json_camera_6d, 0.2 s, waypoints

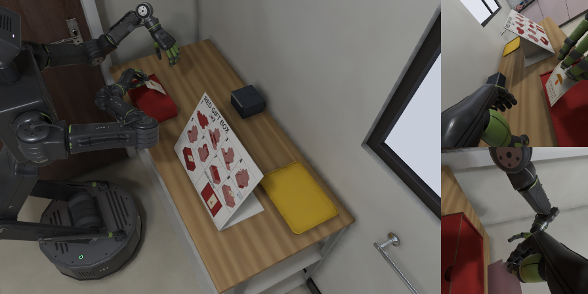R -332 -280 1507, 68 0 74, -14 -98 13, 0, tips 15 43 124, 21 52 125, 4 54 125, -12 48 121, -27 51 109. L -245 -389 1576, 2 65 76, -77 -48 43, 60, tips 15 -9 124, 21 -84 125, 4 -85 125, -13 -85 121, -28 -87 109. Base. Camera 1188, 3 -61 -79
{"right": {"position": [-0.332, -0.280, 1.507], "rotation": [-0.725, 0.186, 0.663, -0.135, -0.982, 0.128], "gripper": 0.000, "thumb": [0.015, 0.043, 0.124], "index": [0.021, 0.052, 0.125], "middle": [0.004, 0.054, 0.125], "ring": [-0.012, 0.048, 0.121], "little": [-0.027, 0.051, 0.109]}, "left": {"position": [-0.245, -0.389, 1.576], "rotation": [-0.640, 0.594, -0.487, -0.768, -0.475, 0.429], "gripper": 0.060, "thumb": [0.015, -0.009, 0.124], "index": [0.021, -0.084, 0.125], "middle": [0.004, -0.085, 0.125], "ring": [-0.013, -0.085, 0.121], "little": [-0.028, -0.087, 0.109]}, "base": [0.000, 0.000, 0.000]}

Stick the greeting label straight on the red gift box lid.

{"right": {"position": [-0.332, -0.278, 1.508], "rotation": [-0.719, 0.228, 0.656, -0.169, -0.974, 0.152], "gripper": 0.000, "thumb": [0.016, 0.051, 0.122], "index": [0.021, 0.046, 0.123], "middle": [0.004, 0.051, 0.123], "ring": [-0.012, 0.048, 0.121], "little": [-0.027, 0.050, 0.109]}, "left": {"position": [-0.245, -0.389, 1.576], "rotation": [-0.641, 0.594, -0.487, -0.768, -0.477, 0.428], "gripper": 0.060, "thumb": [0.015, -0.009, 0.124], "index": [0.021, -0.084, 0.125], "middle": [0.004, -0.084, 0.125], "ring": [-0.013, -0.085, 0.121], "little": [-0.027, -0.087, 0.109]}, "base": [0.000, 0.000, 0.000]}
